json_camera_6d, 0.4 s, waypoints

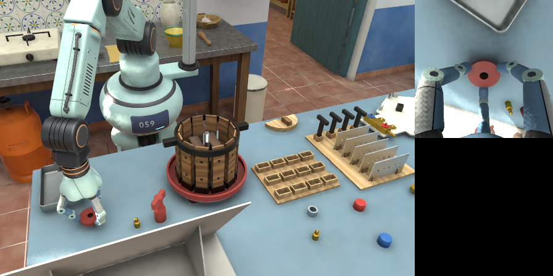R -302 195 847, -1 81 59, 93 -21 30, 48, tips 0 -31 146, 27 16 146, -29 16 146. Base. Camera 687, 1 -81 -59
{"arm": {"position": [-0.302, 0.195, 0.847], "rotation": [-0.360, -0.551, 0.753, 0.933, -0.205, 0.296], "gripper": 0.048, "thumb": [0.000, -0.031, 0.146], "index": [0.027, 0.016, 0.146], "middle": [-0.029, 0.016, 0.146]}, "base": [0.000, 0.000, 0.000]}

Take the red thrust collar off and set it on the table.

{"arm": {"position": [-0.301, 0.205, 0.855], "rotation": [-0.361, -0.551, 0.753, 0.933, -0.206, 0.296], "gripper": 0.033, "thumb": [0.000, -0.012, 0.139], "index": [0.003, 0.004, 0.136], "middle": [-0.005, 0.002, 0.134]}, "base": [0.000, 0.000, 0.000]}
